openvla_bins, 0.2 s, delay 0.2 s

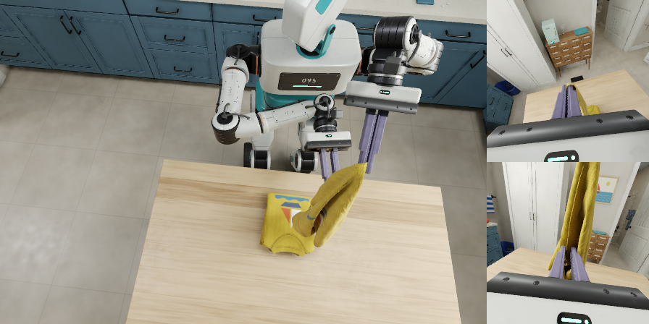R 255 76 881, 4 96 -27, -100 4 -1, 14. L 252 9 642, -12 96 24, -98 -16 14, 2. Base. Camera 1155, 0 -40 -92

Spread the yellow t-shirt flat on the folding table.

128 129 131 128 128 128 28 128 128 128 128 128 128 0 128 128 128
